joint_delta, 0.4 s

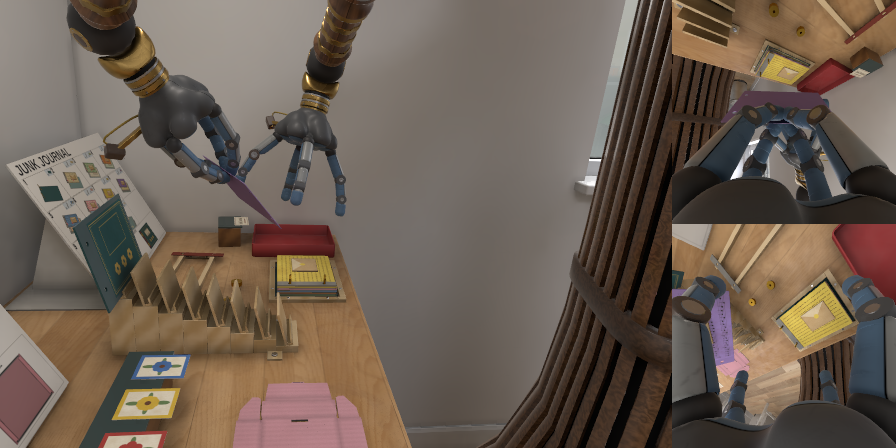R joints -59 89 122 123 124 77 -93, 561 -115 192, 15 29 -94, -92 -29 -24, 195, tips 0 -108 178, 109 0 179, 0 109 179, -109 0 179. L joints 35 87 -112 85 -47 62 35, 642 44 266, -36 -53 -77, 92 -7 -39, 1, tips 0 9 178, 11 0 179, 0 -11 178, -10 -1 179. Torso joints 504. Base. Camera 318 795 434, 15 -94 -30, -98 -18 6

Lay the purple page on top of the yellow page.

R570527476493496588451500t500500500i500500500m500500500r500500500 L485422522462560453546499t505475482i475505483m501528480r529502480 B500500500
